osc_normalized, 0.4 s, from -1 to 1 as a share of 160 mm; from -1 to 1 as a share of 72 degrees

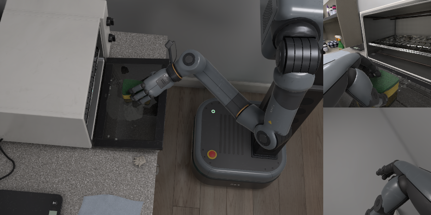R 533 -111 1385, 58 80 -14, 77 -48 43, 96, tips 17 -13 122, 29 106 124, 6 107 125, -18 107 121. L 504 151 943, 59 -15 -79, -50 -84 -21, 43, tips 17 -17 124, 26 -74 125, 6 -79 125, -15 -72 121. Camera 419 884 2312, 0 -44 -90, -100 -8 4

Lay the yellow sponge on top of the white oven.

[0.000, 0.000, 0.000, 0.000, 0.000, 0.000, -1.00, 0.000, 0.000, 0.000, 0.000, 0.000, 0.000, 0.000, 0.000, 0.000, 0.000, 0.000, 0.000, 0.002, -0.148, 0.001, 0.000, 0.000, 0.000, 0.40, 0.000, 0.000, 0.000, 0.001, -0.008, 0.000, 0.000, 0.000, 0.000, 0.000, 0.000, 0.000]
